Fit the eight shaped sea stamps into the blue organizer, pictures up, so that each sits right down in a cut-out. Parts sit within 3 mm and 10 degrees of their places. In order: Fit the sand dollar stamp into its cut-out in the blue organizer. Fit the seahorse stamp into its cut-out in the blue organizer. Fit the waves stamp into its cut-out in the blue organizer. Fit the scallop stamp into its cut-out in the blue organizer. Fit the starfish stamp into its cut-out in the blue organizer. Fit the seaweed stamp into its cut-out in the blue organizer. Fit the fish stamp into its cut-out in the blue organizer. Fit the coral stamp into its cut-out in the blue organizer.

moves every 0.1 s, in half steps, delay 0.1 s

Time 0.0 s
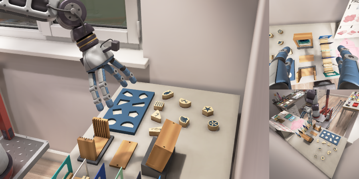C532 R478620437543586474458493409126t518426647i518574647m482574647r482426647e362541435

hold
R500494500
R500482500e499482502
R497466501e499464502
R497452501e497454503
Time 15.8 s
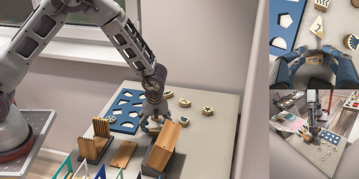C532 R507689483499597523600500502046t518469646i518530646m482533647r482467647e453551460

R500486500t500503500
R498470506m500493499
R489460531499500497500t500498501i500504501m500498500r500502500
R478458562501500496500
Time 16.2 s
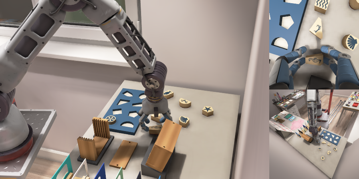C532 R507686483499597523600500502038t518472646i518526645m482532646r482468646e452549460

R467468589
R463482605m500497500r500503500
R460494613500498500500m500496500r500504500
R460498613
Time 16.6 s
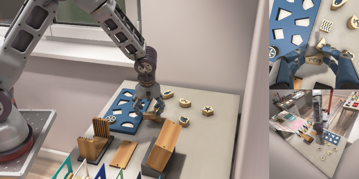C532 R499680503501597522600498502044t518470646i518530646m482533647r482467647e443544472

R463506605m500495499r500505499
R468512594502500501500
R477516571501500503500m500495499
R485518548m500495499r500506499
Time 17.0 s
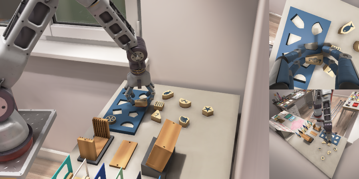C532 R493681522501597522600498503044t518470646i518530646m482532647r482468647e440545481

R491514525501500503500m500494499
R496508509
R499504502r500507499
Rm500493499
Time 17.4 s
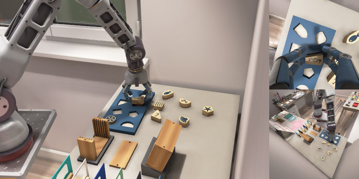C532 R490683529500598522600500503044t518470646i518530646m482532647r482468647e441547485

hold
Rr500507498
Rr500508498
R500504500m500492498
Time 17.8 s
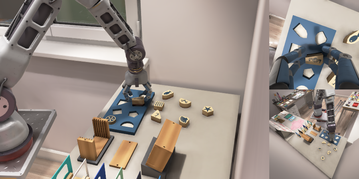C532 R490684529500597522600500503044t518470646i518530646m482532647r482468647e441548485

R502506501500498500500
R502508501r500508499
R500508500m500491498
R500510500
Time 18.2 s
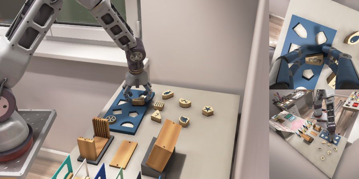C532 R490685529499597522600500504044t518470646i518530646m482532647r482468647e442548486

R500508500r500509498
R500508500r500510498
R500506500m500491498
R501506498
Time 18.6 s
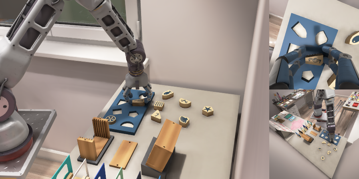C532 R490687529499597522600500504044t518470646i518530646m482532646r482468647e443549486

R501504498t500497500i500503500m500492498r500508498
Rt500494500i500506500m500496499r500504499
Rt500491500i500509500m500501499r500500499
Rm500502499r500498499
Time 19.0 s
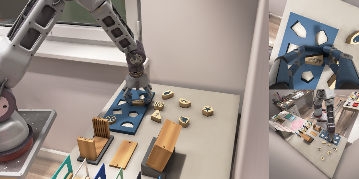C532 R491688529499597522600500504055t518464646i518535646m482533646r482467646e443550486

Rm500503500r500498499
Rm500504500r500497500
Rm500505501r500496501
Rr500495501
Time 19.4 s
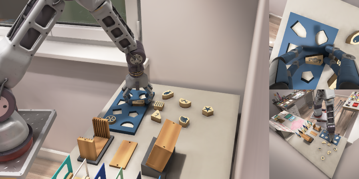C532 R491688529499597522600500504062t518461646i518539646m482536646r482465646e443550486

hold
hold
R500484500m500501500
R503468499501502498500t500502500i500498500m500498500r500502500
